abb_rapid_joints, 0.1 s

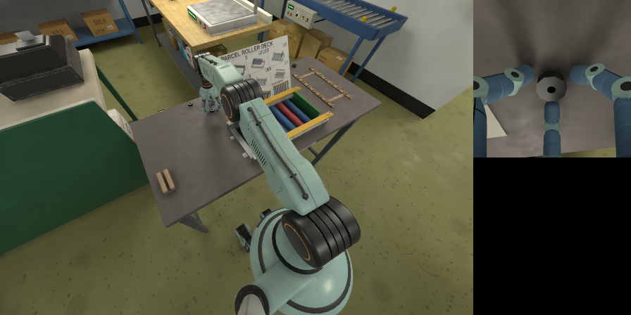R joints 4 64 34 0 73 -52, 680 -51 16, 0 0 -100, 67 74 0, 41, tips 0 -29 147, 24 14 147, -25 14 147. Torso joints 264. Base. Head -31 60. Camera 30 176 645, 43 -26 -87, -51 -86 0
MoveAbsJ [4.1,64.4,34.1,0.5,73.1,-52.1], vmax, fine, tool0;
g_MoveTo 41.3;
Set_thumb [0.0,-29.2,146.8];
Set_index [24.4,14.4,146.8];
Set_middle [-24.7,14.2,146.8];
Set_torso [263.5];
Set_base [0.0,0.0,0.0];
Set_head [-30.9,60.1];

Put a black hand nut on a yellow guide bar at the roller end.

MoveAbsJ [4.1,64.4,34.0,0.5,73.1,-52.1], vmax, fine, tool0;
g_MoveTo 40.0;
Set_thumb [0.0,-26.7,146.8];
Set_index [22.0,13.1,146.9];
Set_middle [-22.4,12.7,146.9];
Set_head [-30.8,60.1];
